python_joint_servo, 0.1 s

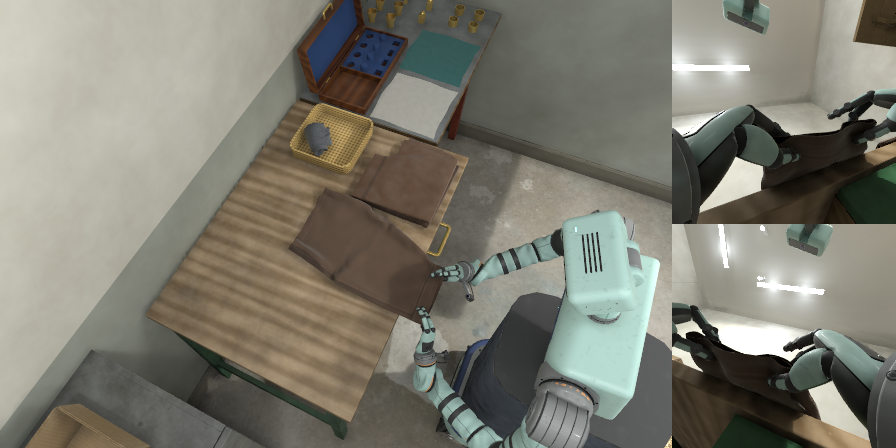R joints 12 28 -39 89 -5 73 -19, 425 -80 806, 73 68 11, -14 -1 99, 24, tips 13 28 106, 18 87 105, 3 41 107. L joints 9 14 -26 87 -31 70 3, 424 35 807, 65 -76 9, 14 0 -99, 1, tips 13 -29 105, 18 -43 106, 5 -42 106. Torso joints 176. Base. Camera 364 543 2148, 27 -43 -86, -89 -45 -5
right.servo_j([0.217, 0.496, -0.681, 1.554, -0.085, 1.274, -0.324])
right.gripper.move(0.024)
right.move_thumb(0.013, 0.028, 0.106)
right.move_index(0.018, 0.087, 0.105)
right.move_middle(0.003, 0.041, 0.107)
left.servo_j([0.164, 0.252, -0.462, 1.515, -0.536, 1.219, 0.050])
left.gripper.move(0.001)
left.move_thumb(0.013, -0.029, 0.105)
left.move_index(0.018, -0.043, 0.106)
left.move_middle(0.005, -0.042, 0.106)
torso.move(0.176)
base.move(0.000, 0.000, 0.000)

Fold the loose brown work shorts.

right.gripper.move(0.006)
right.move_thumb(0.014, 0.044, 0.099)
right.move_index(0.018, 0.078, 0.107)
right.move_middle(0.004, 0.034, 0.103)
left.gripper.move(0.000)
left.move_thumb(0.017, -0.066, 0.085)
left.move_index(0.015, -0.020, 0.093)
left.move_middle(0.004, -0.029, 0.099)
